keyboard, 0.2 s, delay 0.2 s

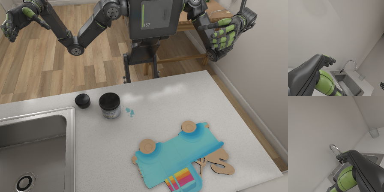R -389 309 526, 63 25 -73, -72 -15 -68, 96, tips 15 -12 123, 21 106 124, 4 106 125, -13 107 122, -28 104 102. L 235 292 524, -97 20 -12, -7 26 96, 96, tips 15 12 123, 21 -106 124, 4 -106 125, -13 -107 122, -28 -104 102. Camera 662, 3 78 62, 100 -4 0

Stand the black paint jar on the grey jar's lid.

R> d15 f40 s15 i4 q5 j1
